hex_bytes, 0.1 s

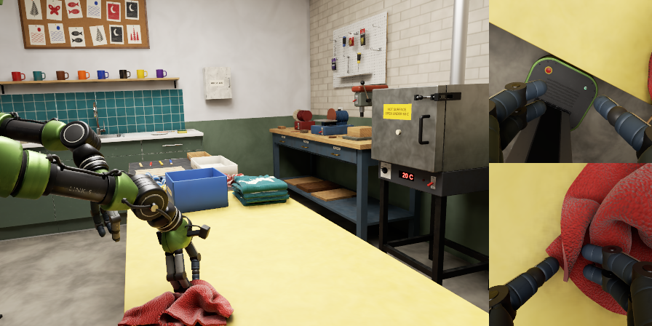R -136 401 761, 23 97 -8, -30 0 -95, 23, tips 0 -20 146, 12 20 146, -12 20 147. L -335 299 838, 10 99 3, 63 -4 -78, 46, tips 0 32 145, 12 -31 146, -12 -32 146. Base. Camera 1227, -1 17 99, 100 4 0

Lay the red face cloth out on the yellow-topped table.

800800800800800800D1A800800800800800800800800800800800800800800800A2E800800800800800800800800800800800800
